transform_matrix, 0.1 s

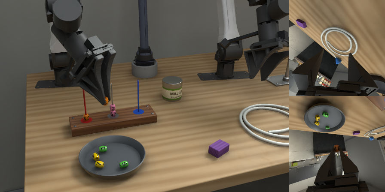R 481 -144 941, 50 57 -65, -77 64 -2, 15. L 323 300 910, 54 -1 -84, -56 74 -37, 75. Camera 1150 -116 1277, -89 9 -45, 10 99 -1
right matrix: -0.408 -0.766 0.497 0.481 -0.507 0.643 0.574 -0.144 -0.759 -0.018 -0.651 0.941; gripper: 0.015
left matrix: -0.631 -0.560 0.537 0.323 -0.669 0.744 -0.011 0.300 -0.393 -0.366 -0.844 0.910; gripper: 0.075

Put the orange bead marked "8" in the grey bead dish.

right matrix: -0.351 -0.841 0.413 0.502 -0.566 0.542 0.622 -0.140 -0.746 -0.016 -0.665 0.919; gripper: 0.011
